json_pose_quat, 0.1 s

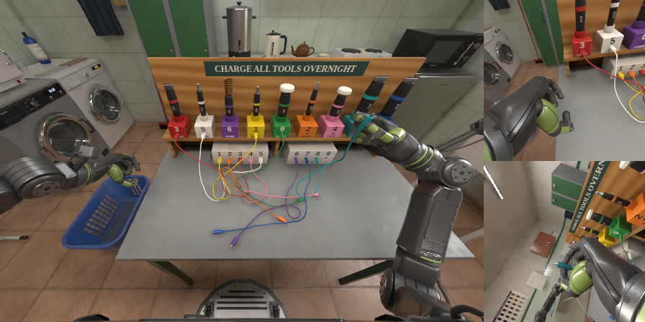R 397 -252 369, -21 90 38, 97 23 -1, 1, tips 17 35 107, 19 56 108, 7 45 62, -10 43 55, -22 42 51. L 431 333 146, 16 -44 -88, -96 -28 -3, 17, tips 17 -24 106, 17 -69 108, 7 -43 74, -10 -40 66, -21 -40 59. Base. Head 0 46. Camera 101 1 557, 70 0 -72, 0 -100 0
{"right": {"position": [0.397, -0.252, 0.369], "rotation": [0.654, -0.350, -0.435, -0.511], "gripper": 0.001, "thumb": [0.017, 0.035, 0.107], "index": [0.019, 0.056, 0.108], "middle": [0.007, 0.045, 0.062], "ring": [-0.010, 0.043, 0.055], "little": [-0.022, 0.042, 0.051]}, "left": {"position": [0.431, 0.333, 0.146], "rotation": [0.132, 0.774, -0.585, 0.201], "gripper": 0.017, "thumb": [0.017, -0.024, 0.106], "index": [0.017, -0.069, 0.108], "middle": [0.007, -0.043, 0.074], "ring": [-0.010, -0.040, 0.066], "little": [-0.021, -0.040, 0.059]}, "base": [0.000, 0.000, 0.000], "head": [0.000, 0.801]}

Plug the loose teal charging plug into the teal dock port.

{"right": {"position": [0.413, -0.294, 0.393], "rotation": [0.623, -0.373, -0.410, -0.551], "gripper": 0.000, "thumb": [0.019, 0.051, 0.097], "index": [0.023, 0.040, 0.098]}, "left": {"position": [0.431, 0.334, 0.146], "thumb": [0.016, -0.024, 0.107], "index": [0.017, -0.070, 0.108], "middle": [0.007, -0.044, 0.073]}, "head": [-0.002, 0.800]}
